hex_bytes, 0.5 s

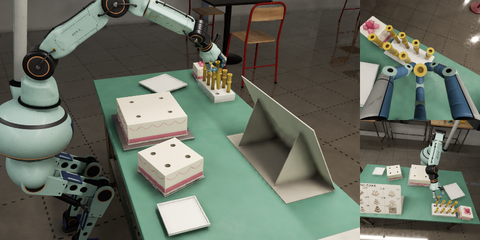R 182 598 1559, 41 78 48, 41 32 -85, 15, tips 0 -16 146, 14 9 146, -12 7 145. Base. Camera 779, 1 50 87, 100 -1 0

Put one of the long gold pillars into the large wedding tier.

54F83A3136EE7EB92EFFC8008267EB7E87DB7E280E7EC7F5800800800
